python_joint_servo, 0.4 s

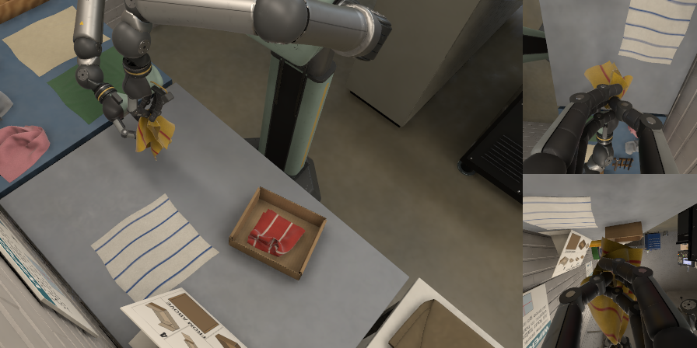R joints 76 64 -112 100 -5 43 -36, 500 -143 174, 6 95 -31, -100 6 -1, 0, tips 0 -5 143, 23 -6 142, 0 12 149, -23 -9 142. L joints 125 -6 -112 82 -70 37 -5, 505 -89 336, 0 0 -100, 100 -6 0, 0, tips 0 7 144, 23 8 143, 0 -10 148, -23 4 143. Torso joints 790. Base. Camera 903 499 1202, -44 -26 -86, -62 78 8
right.servo_j([1.333, 1.116, -1.960, 1.744, -0.080, 0.746, -0.633])
right.gripper.move(0.000)
right.move_thumb(0.000, -0.005, 0.143)
right.move_index(0.023, -0.006, 0.142)
right.move_middle(0.000, 0.012, 0.149)
right.move_ring(-0.023, -0.009, 0.142)
left.servo_j([2.178, -0.101, -1.950, 1.434, -1.214, 0.651, -0.093])
left.gripper.move(0.000)
left.move_thumb(0.000, 0.007, 0.144)
left.move_index(0.023, 0.008, 0.143)
left.move_middle(0.000, -0.010, 0.148)
left.move_ring(-0.023, 0.004, 0.143)
torso.move(0.790)
base.move(0.000, 0.000, 0.000)

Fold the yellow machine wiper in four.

right.gripper.move(0.028)
right.move_thumb(0.000, -0.033, 0.145)
right.move_index(0.023, 0.028, 0.147)
right.move_middle(0.000, 0.033, 0.148)
right.move_ring(-0.023, 0.028, 0.148)
left.move_thumb(0.000, -0.005, 0.137)
left.move_middle(0.000, 0.003, 0.142)
